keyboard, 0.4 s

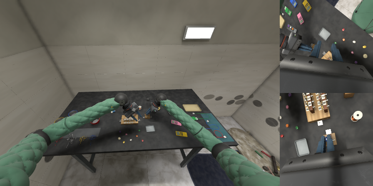R 73 700 586, -52 85 -3, -5 0 100, 7. L -12 589 447, 53 84 -6, -75 44 -50, 34. Camera 771, 0 61 79, 100 0 0

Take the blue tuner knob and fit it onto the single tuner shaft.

R> f5 s1 x1
